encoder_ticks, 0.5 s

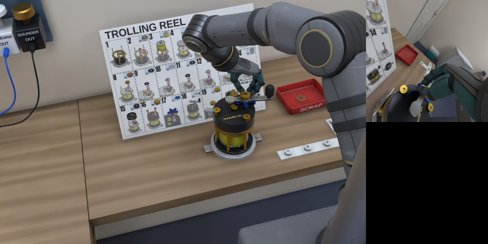R joints -5 36 23 84 -44 87 136, 501 62 992, 2 0 -100, -13 -99 0, 7, tips 18 34 102, 19 51 104, 9 56 106. Torso joints 578. Base. Camera -221 350 1658, 70 -12 -70, -23 -97 -6
1991,2458,2305,3001,1549,3040,3596,7,18,34,102,19,51,104,9,56,106,578,0,0,2048

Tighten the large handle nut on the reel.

2145,2218,2390,3357,1384,2562,3145,35,12,16,104,20,60,105,4,62,105,578,-1,0,2048
